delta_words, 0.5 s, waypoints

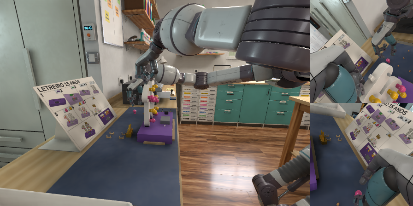R -126 266 952, 10 98 -17, -78 -2 -63, 16, tips 22 33 153, 23 83 155, 9 54 93. L -45 104 751, -1 100 0, 85 1 -53, 0, tips 30 -55 100, 26 -60 154, 8 -55 93. Base. Camera 354, 0 27 96, 100 0 0

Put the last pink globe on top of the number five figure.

R left 16 down 45 near 2 cw 1 open 1t500500500i500500500m500500500 L right 0 tipaway 0t500500499i500501500m500500500 B500500500
